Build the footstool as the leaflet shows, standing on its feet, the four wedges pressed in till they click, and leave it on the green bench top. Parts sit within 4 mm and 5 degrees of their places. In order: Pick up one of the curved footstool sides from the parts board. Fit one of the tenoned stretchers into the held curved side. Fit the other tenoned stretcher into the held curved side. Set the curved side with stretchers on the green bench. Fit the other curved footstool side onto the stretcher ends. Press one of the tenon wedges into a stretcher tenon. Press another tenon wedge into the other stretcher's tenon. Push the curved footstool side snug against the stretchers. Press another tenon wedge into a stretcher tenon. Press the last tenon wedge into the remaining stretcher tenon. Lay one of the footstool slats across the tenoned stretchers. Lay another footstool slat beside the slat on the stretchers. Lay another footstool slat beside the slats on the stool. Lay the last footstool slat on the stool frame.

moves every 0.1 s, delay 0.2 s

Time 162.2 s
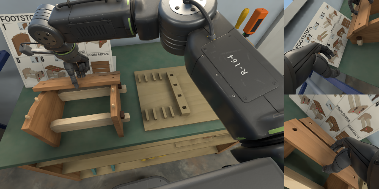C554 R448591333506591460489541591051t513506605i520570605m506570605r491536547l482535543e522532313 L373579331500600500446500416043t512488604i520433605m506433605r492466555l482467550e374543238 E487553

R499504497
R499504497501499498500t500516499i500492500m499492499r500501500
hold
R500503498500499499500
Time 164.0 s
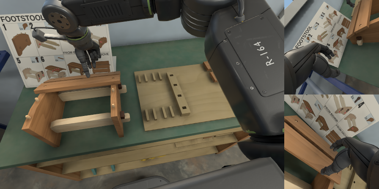C554 R461583340508593464488537592067t513499605i520579606m505579605r491535551l482534546e530522313 L373579331500600500446500416043t512488604i520433605m506433605r492466555l482467550e374544238 E487553

R570504512505500501500r500500502l500500501e569498502
R570506512505500500500l500500501e568502498
R571507511505500500500e567507495
R570508511505500500500l500500501e569515493
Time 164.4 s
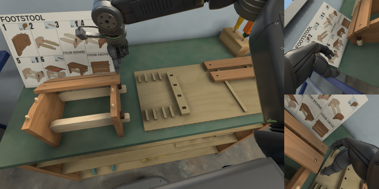C554 R485584345506595470487530594068t513499605i520580606m505580605r491534554l482533549e552515313 L372579331500600500446500416043t512488604i520433605m506433605r492466555l482467550e373544238 E487553

R570508511505499501500e568519489
R570509511505499501500
R570510511505500501500
R570511510505500500500
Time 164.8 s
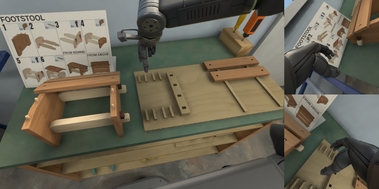C554 R508586349505597476486524596068t513499605i520580606m505580605r491534555l482533550e574517310 L372579331500600500446500416043t512488604i520433605m506433605r492466555l482467550e373544238 E487553

R569512510505500500500
R569513510505500500500e554535472
R569513510505500500500e550537469
R570515510505500500500e544536467
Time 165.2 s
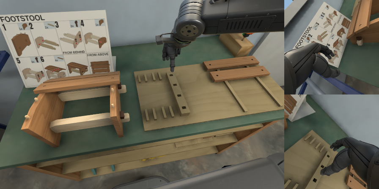C554 R531589353504598482486518597068t513499605i520580606m505580605r491534555l482533550e595524302 L372579331500600500446500416043t512488604i520433605m506433605r492466555l482467550e373544238 E487553

R570515510504500500500
R569516510504500501500
R568516510504500501500
R569517510505500500500
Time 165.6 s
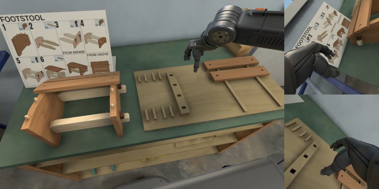C554 R555594358503599487485513598068t513499605i520580606m505580605r491534555l482533550e611535290 L372579331500600500446500416043t512488604i520433605m506433605r492466555l482467550e373544238 E487553

R569518509505500500500
R569518509505500500500
R568518509504500500500
R568519510504500500500
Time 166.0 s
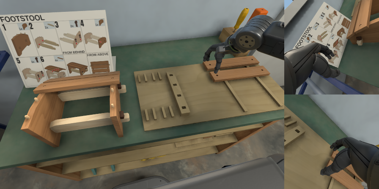C554 R578600361501600492485508599068t513499605i520580606m505580605r491534555l482533550e620544278 L372579331500600500446500416043t512488604i520433605m506433605r492466555l482467550e373544239 E487553

R567519510504500500500
R567520510504500500500
R565519509504500501500
R555515508
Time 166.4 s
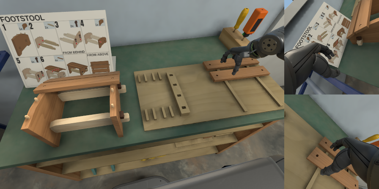C554 R600606365501600496484504599068t513499605i520580606m505580605r491534555l482533550e623549271 L372579331500600500446500416043t512488604i520433605m506433605r492466555l482467550e373544239 E487553

R543511505503501500500
R525506503
R511503500
hold
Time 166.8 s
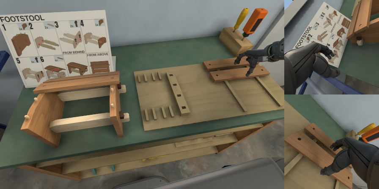C554 R619611369499600499485501599068t513499605i520580606m505580605r491534555l482533550e623550270 L372579331500600500446500416043t512488604i520433605m506433605r492466555l482467550e373544238 E487553

hold
hold
R496507496
R496515497
R496520497
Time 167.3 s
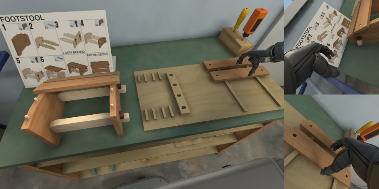C554 R621612369500600500485500599068t513499605i520580606m505580605r491534555l482533550e623550271 L372579331500600500446500416043t512488604i520433605m506433605r492466555l482467550e373544239 E487553

R496519497
R496514497
R497509496
R497504496
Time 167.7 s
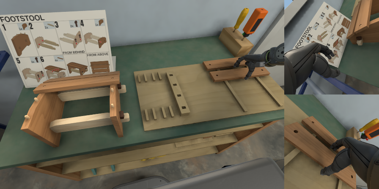C554 R620618369500600500485500599068t513499605i520580606m505580605r491534555l482533550e622550273 L372579331500600500446500416043t512488604i520433605m506433605r492466555l482467550e373544238 E487553

hold
hold
hold
R497500496t500501500i500499500m500497500
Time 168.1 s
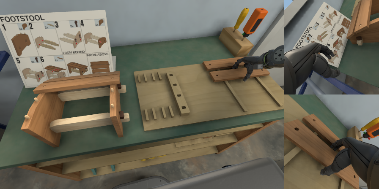C554 R620620369500600500485500599068t513499605i520580606m505580605r491534555l482533550e622551274 L372579331500600500446500416043t512488604i520433605m506433605r492466555l482467550e373544239 E487553

Rt500504500i500497500m500495500
Ri500497500m500495500
Rt500503500i500497500m500495500
Rt500503500i500497500m500495500
Rt500503500i500497500m500495500
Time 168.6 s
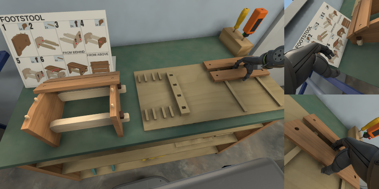C554 R620621369500600500485500599061t513502605i520577606m505575605r491534555l482533550e622551274 L372579331500600500446500416043t512488604i520433605m506433605r492466555l482467550e373544238 E487553

Rt500503500i500497500m500495500
Rt500503500i500497500m500499500
Rt500498500i500496500
hold
Ri500496500
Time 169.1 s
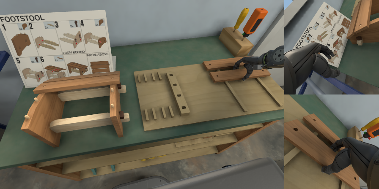C554 R620621369500600500485500599054t513505605i520572606m505571605r491534555l482533550e622551274 L372579331500600500446500416043t512488604i520433605m506433605r492466555l482467550e373544238 E487553

Rt500503500i499500500m500498500
R497498496t500509500i499498500m500496499r500500499l501500499
Rt500515500i499495500m500493499r500500498l501500498
Rt500515499i500493499
Ri500492499m500492499r500500498l500500498
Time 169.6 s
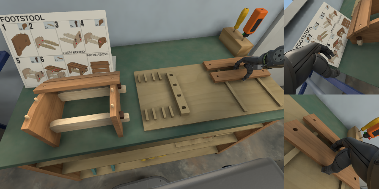C554 R620621369500600500485500599052t513505605i520570606m505570605r491534555l482533549e622551274 L372579331500600500446500416043t512488604i520433605m506433605r492466555l482467550e373544238 E487553

Rt501514499i500492499m500491498r500500498l500500498
Rr500500498
Rt501515499r500500498l500500498
R497495496
R497490496m499493499r500500498l500501498
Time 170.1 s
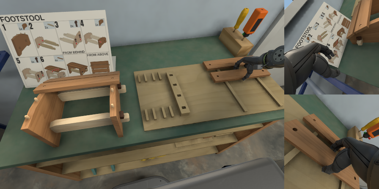C554 R620621369500600500485500599051t513505605i520569605m506569605r491534552l482533547e622551273 L372579331500600500446500416043t512488604i520433605m506433605r492466555l482467550e373544238 E487553

R494480495
R488469494r500501498l500501498
R476463491499500500500
R459465487
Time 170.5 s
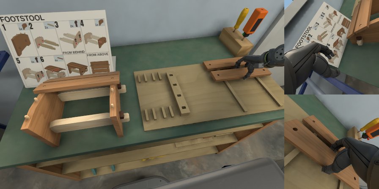C554 R620618369500600500485500599051t513505605i520569605m505569605r492534550l482534544e622551272 L372579331500600500446500416043t512488604i520433605m506433605r492466555l482467550e373544238 E487553

R447469484498500500500r500501499
R439472482498500500500
R436475481497500500500
R434477481
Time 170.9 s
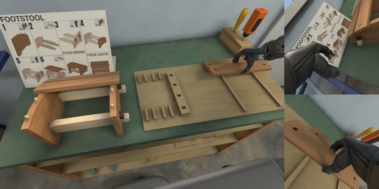C554 R610607367500600499485501599051t513505605i520569605m505569605r492535548l482535543e624550268 L372579331500600500446500416043t512488604i520433605m506433605r492466555l482467550e373544239 E487553

R433478480497499500500
R432479480497499500500
R432480480497500500500
R432481480497500500500e485483531
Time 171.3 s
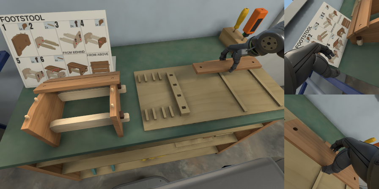C554 R589599361501600497485503599051t513505605i520569605m505569605r492536548l482535543e624549269 L372579331500600500446500416043t512488604i520433605m506433605r492466555l482467550e373544239 E487553

R433481480497500500500e482480535
R433481480e479479537
R433482481497500500500e475477539
R433483481497499500500
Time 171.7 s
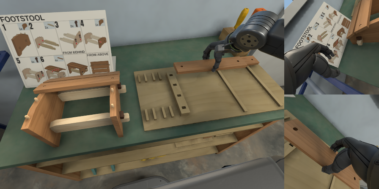C554 R567592355501600494486506599051t513505605i520569605m505569605r492536548l482535543e621545277 L372579331500600500446500416043t512488604i520433605m506433605r492466555l482467550e373544239 E487553

R433483481497499500500
R433483480497500500500
R432484480497500500500e457469538
R432485480497500500500e451461534
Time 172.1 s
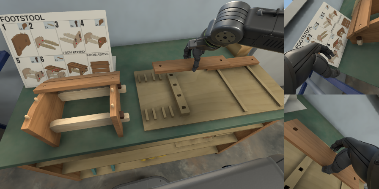C554 R545586350502600491485509598051t513505605i520569605m505569605r492536548l482535543e612537289 L372579331500600500446500416043t512488604i520433605m506433605r492466555l482467550e373544238 E487553

R433485480497500500500e447459529
R433486479497500500500e443461524
R433487479497500500500e440465520
R433488480
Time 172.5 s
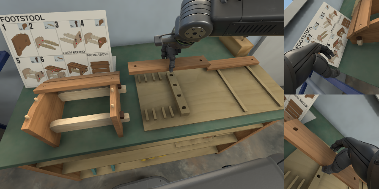C554 R523581344502599488485512598051t513505605i520569605m505569605r492536548l482535543e597524301 L372579331500600500446500416043t512488604i520433605m506433605r492466555l482467550e373544238 E487553

R433490479497500500500
R433491478497500500500
R432494477497500500500
R432496476497500500500
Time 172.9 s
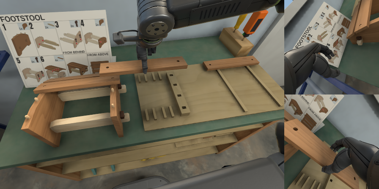C554 R501577338503599485486515598051t513505605i520569605m505569605r492536548l482535543e576513307 L372579331500600500446500416043t512488604i520433605m506433605r492466555l482467550e373543238 E487553

R433499474497500500500
R433501473497499500500
R435505472497500500500e442509501
R436509471497500501500e442511497
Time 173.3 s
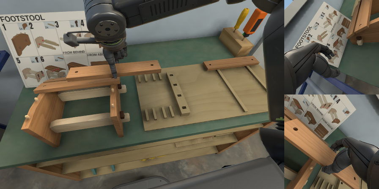C554 R479575331503598481486519597051t513505605i520569605m505569605r492536548l482535543e554511311 L372579331500600500446500416043t512488604i520433605m506433605r492466555l482467550e373543238 E487553

R442511472498500501500e448513495
R453512475498500501500e459516497
R467509482e474518501
hold
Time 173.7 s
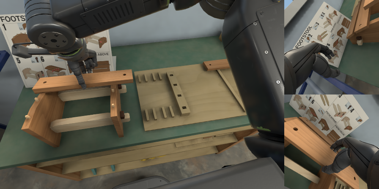C554 R458577322504597477486523596051t513505605i520569605m505569605r492536548l482535543e533513309 L372579331500600500446500416043t512488604i520433605m506433605r492466555l482467550e374543238 E487553

hold
R498501498
R499501498
hold
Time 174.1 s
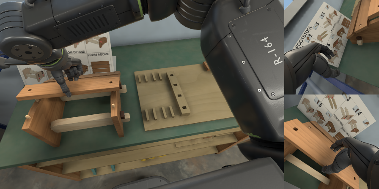C554 R450579318503597476486524596051t513505605i520569605m505569605r492536548l482535543e525516309 L373579331500600500446500416043t512488604i520433605m506433605r492466555l482467550e374543238 E487553

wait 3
R499501499
hold
hold
R499502499500499499500
R500503499
R500505500500499499500
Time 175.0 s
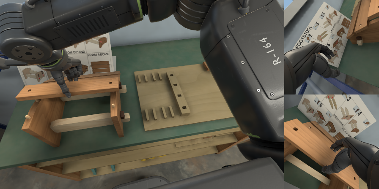C554 R450580318503597476486524596051t513505605i520569605m505569605r492536548l482535543e525516309 L373579331500600500446500416043t512488604i520433605m506433605r492466555l482467550e374543238 E487553

R500506500500499499500t499515499m500492499r500501499
R499507499500499499500
R499509498500499499500e504514508
R499510497e505517510
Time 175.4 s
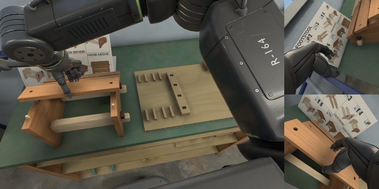C554 R450581318504597476485524596051t513505605i520569605m505569605r492536547l482535543e525517309 L373579331500600500446500416043t512488604i520433605m506433605r492466555l482467550e374543238 E487553

R500510497e505518510
R500509497e505514508
R500508496t502515499e505511507
hold
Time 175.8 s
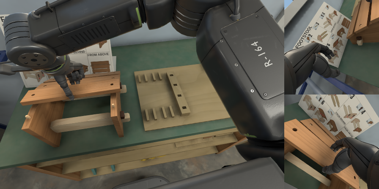C554 R450584318505597476485524596051t511505605i520569605m505569605r492537547l482535543e525520311 L373579331500600500446500416043t512488604i520433605m506433605r492466555l482467550e374543238 E487553

hold
hold
hold
R499499499
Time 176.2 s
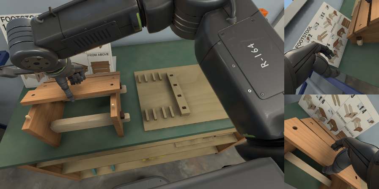C554 R450585318505597476485524596051t512505604i520569605m505569605r492537547l482535543e525522311 L373579331500600500446500416043t512488604i520433605m506433605r492466555l482467550e373544238 E487553

R499494500
R499490501
R499488501
R499491500
hold
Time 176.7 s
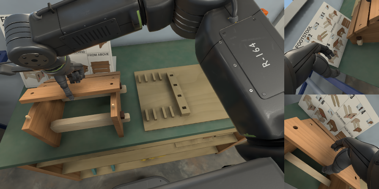C554 R450583318505597476485525596051t512505604i520569605m505569605r492537547l482535543e525521311 L373579331500600500446500416043t512488604i520433605m506433605r492466555l482467550e374544238 E487553

hold
R499500499
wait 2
R499501498
R499503498501500500500
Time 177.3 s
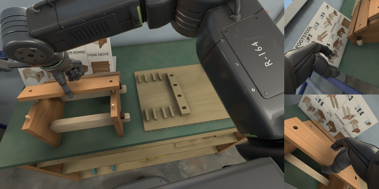C554 R450582319505597476485524596051t512505604i520569605m505569605r492537547l482535543e525520311 L373579331500600500446500416043t512488604i520433605m506433605r492466555l482467550e374544238 E487553

R499505498502501499500
R499506497t502515499
R499507497
R500508496501500500500
R500509496
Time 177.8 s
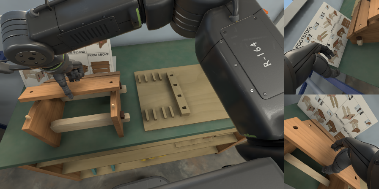C554 R450583318506597477485523596051t513505604i520569605m505569605r492537547l482535543e525521311 L373579331500600500446500416043t512488604i520433605m506433605r492466555l482467550e374544238 E487553

R500509496
R499508497
R499507497
hold
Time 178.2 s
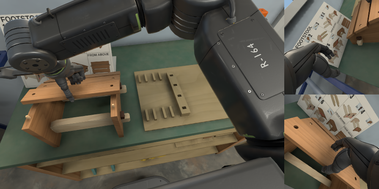C554 R451585318506597478485523596051t513505604i520569605m505569605r492537547l482535543e524522311 L373579331500600500446500416043t512488604i520433605m506433605r492466555l482467550e374544238 E487553

hold
hold
R499500500
R499495501
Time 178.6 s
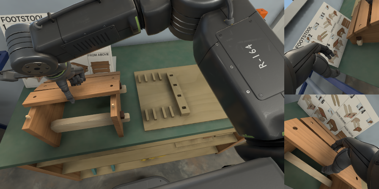C554 R450586318506598479485522597051t513504604i520569605m505568605r492537547l482535543e524522311 L372579331500600500446500416043t512488604i520433605m506433605r492466555l482467550e373544239 E487553

R499491502
R499488502
hold
R499495499
hold
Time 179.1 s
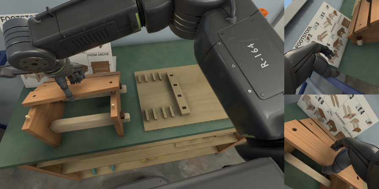C554 R450584318506597478485522596051t513505604i520569605m505568605r492537547l482535543e525521311 L373579331500600500446500416043t512488604i520433605m506433605r492466555l482467550e374544238 E487553

hold
hold
R500501499
R500503498500499501500t500516499i499494500
